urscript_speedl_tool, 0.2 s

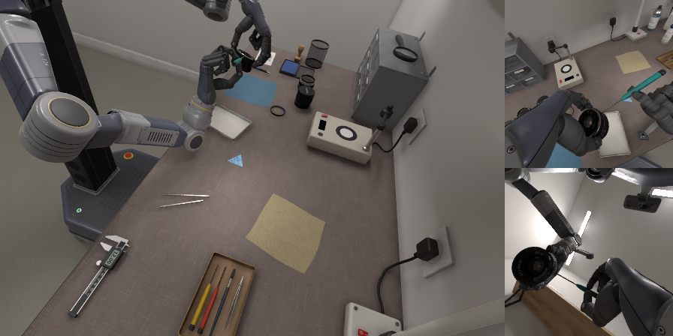R 24 333 639, 84 -48 25, -54 -73 42, 0, tips 18 35 107, 19 54 108, 7 45 64, -10 43 57, -22 42 52. L 38 376 735, -33 91 -27, -92 -25 30, 55, tips 15 -13 124, 25 -83 125, 7 -84 125, -10 -43 55, -22 -42 51. Camera 596, 12 75 65, 99 -16 0

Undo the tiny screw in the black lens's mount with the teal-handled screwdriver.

speedl(in_tool([-0.009, -0.002, 0.001, 0.00, 0.00, 0.00]), a=5) # right
rq_move(255) # right
set_thumb([0.000, 0.000, 0.000]) # right
set_index([0.000, 0.000, 0.000]) # right
set_middle([0.000, 0.000, 0.000]) # right
set_ring([0.000, 0.000, 0.000]) # right
set_little([0.000, 0.000, 0.000]) # right
speedl(in_tool([0.000, 0.000, 0.000, 0.00, 0.00, 0.00]), a=5) # left
rq_move(150) # left
set_thumb([0.000, 0.000, 0.000]) # left
set_index([0.000, 0.000, 0.000]) # left
set_middle([0.000, 0.000, 0.000]) # left
set_ring([0.000, 0.000, 0.000]) # left
set_little([0.000, 0.000, 0.000]) # left
